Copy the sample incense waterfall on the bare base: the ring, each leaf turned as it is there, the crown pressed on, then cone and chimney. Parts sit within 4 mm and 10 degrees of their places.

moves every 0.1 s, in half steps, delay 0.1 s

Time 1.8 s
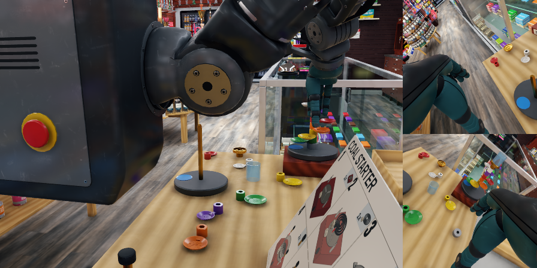C514 R565539451499600500525501597096t515488623i521606624m504606625r487607622e559447347 L462520511500600500475500403096t515512623i521394624m504394625r487393622e368498483

hold
R500494500 L500494500
R500482500e500482500 L500482500e500482500
R500464500e500464500 L500464500e500464500
R500450500e500454498 L500450500e500452500
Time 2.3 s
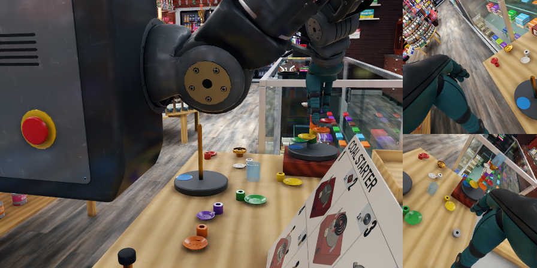C514 R565536451499600500525501597096t515488623i521606624m504606625r487607622e558446347 L462517511500600500475500403096t515512623i521394624m504394625r487393622e368497483

R500446500e500458494 L500446500e502450500
R500450500e500458496 L500450500e502454500
R500456500e500456500 L500456500e500456500
R500460500e500456502 L500460500e500458500
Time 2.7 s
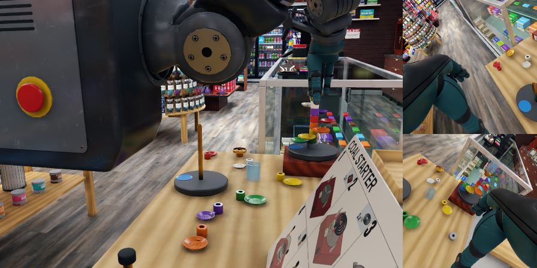C514 R565525451499600500525501597096t515488623i521606624m504606625r487607622e558437346 L462507511500600500475500403096t515512623i521394624m504394625r487393622e369487483

R500468500e499454508 L500468500e498462500
R500484500e499468508 L500484500e498476500
hold
hold
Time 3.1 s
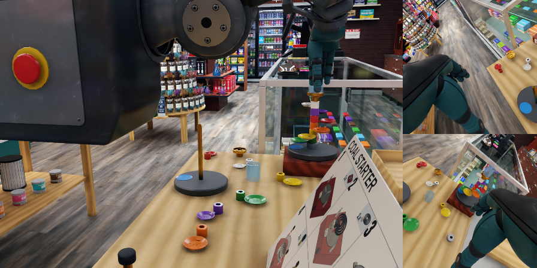C514 R565520451499600500525501597096t515488623i521606624m504606625r487607622e558428347 L462502511500600500475500403096t515512623i521394624m504394625r487393622e368480483

hold
hold
hold
B503500493
B509500481
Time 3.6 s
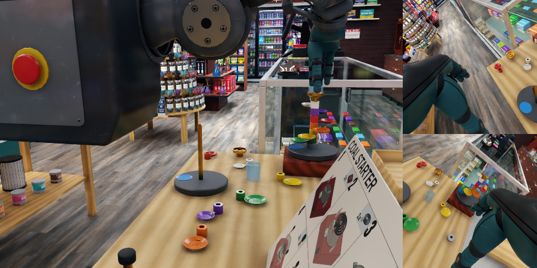C514 R565520451499600500525501597096t515488623i521606624m504606625r487607622e558428347 L462502511500600500475500403096t515512623i521394624m504394625r487393622e368480483

B516500465
B522501452
B528502440
B532502432
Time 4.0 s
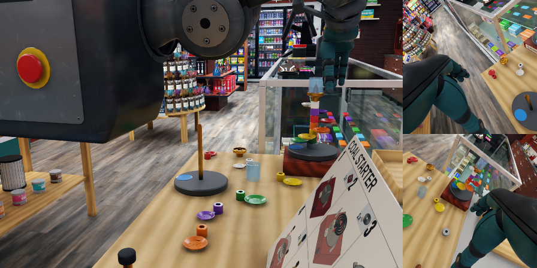C514 R574520444499600500536500593096t515488623i521606624m504606625r487607622e555428340 L478502515500600500465500406096t515512623i521394624m504394625r487393622e385480501

B535504426
B535507424
B534509425
B531509429
